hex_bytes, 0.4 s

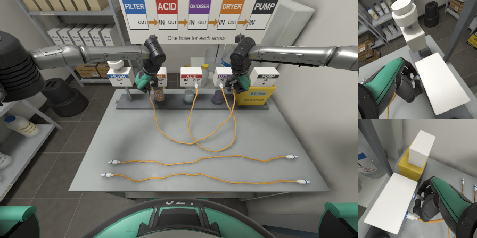R 249 390 485, -28 91 31, 95 31 -3, 1, tips 16 35 104, 19 58 107, 7 45 63, -10 43 56, -22 42 51. L -133 391 488, 24 93 29, 97 -25 0, 1, tips 17 -35 105, 18 -58 107, 6 -45 63, -10 -43 56, -22 -42 51. Base. Head 0 49. Camera 539, 0 80 60, 100 0 0

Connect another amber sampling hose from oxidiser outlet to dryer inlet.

8107FF804800800800FFF7F08227EB80A7F47F480080080080080080080080080081280280E800800800FFF800800800800800800800800800800800800800800800800800800800800
